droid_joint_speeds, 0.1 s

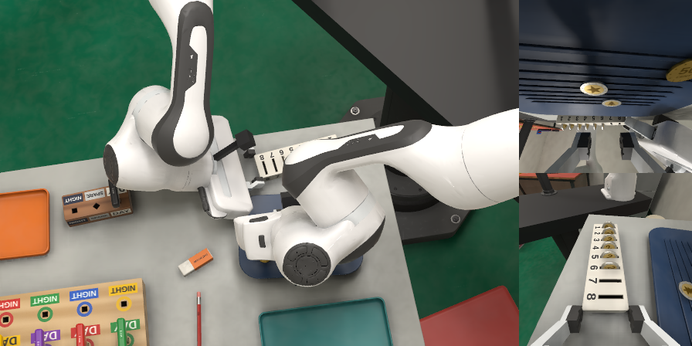R joints 17 54 11 79 34 88 39, 539 24 22, -76 38 -53, 44 90 0, 49. L joints -33 37 48 120 11 49 60, 557 150 55, -34 -51 -79, 83 -56 0, 31. Camera 938 588 1465, -25 -34 -90, -75 66 -4

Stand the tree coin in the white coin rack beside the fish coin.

[0.00, 0.00, 0.00, 0.01, 0.00, 0.00, 0.00, 0.48, 0.04, 0.22, -0.03, -0.05, 0.15, -0.13, 0.02, 0.61]
